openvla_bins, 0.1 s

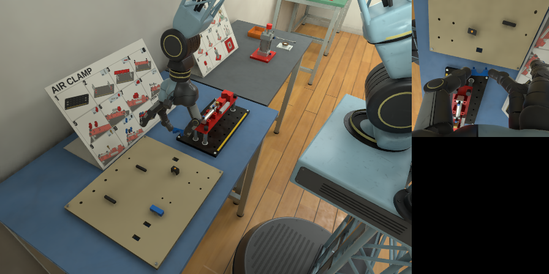R -90 -31 867, -9 79 61, -94 -26 21, 36, tips 0 -32 176, 30 110 168, 0 27 178, -30 109 168. Camera 1547, 5 -73 -68

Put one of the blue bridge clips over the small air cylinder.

133 122 128 142 135 127 34 128 129 128 128 126 129 128 127 128 128 127 129
